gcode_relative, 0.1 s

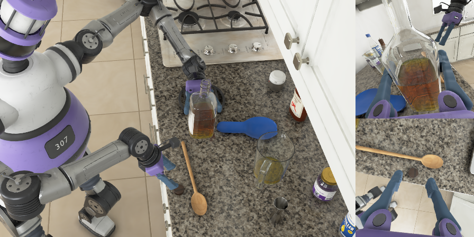R 543 115 1008, 36 35 -87, 70 -71 0, 56. L 475 375 1047, 70 -71 0, -71 -70 1, 97. Camera 1017 -504 2171, -39 53 -75, 79 61 2

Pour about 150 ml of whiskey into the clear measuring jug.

T1 G91 G1 X0.1 Y-0.1 Z0.0
T2 G91 G1 X0.1 Y-0.3 Z-4.8 A0.0 B0.0 C0.0 S88.4
